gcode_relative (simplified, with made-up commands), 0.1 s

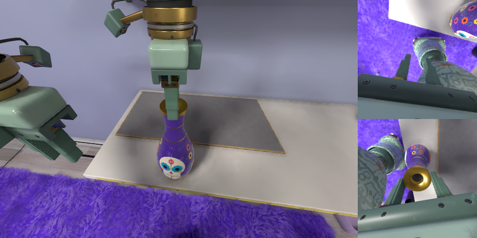R 401 -21 304, 0 0 -100, 99 -14 0, 58. L 327 180 268, -1 0 -100, -22 -98 0, 30. Base. Camera 190 -9 462, 71 -8 -70, -11 -99 0

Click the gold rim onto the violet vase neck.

T1 G91 G1 X0.7 Y0.0 Z0.2 A0.0 B0.0 C0.0 S83.7
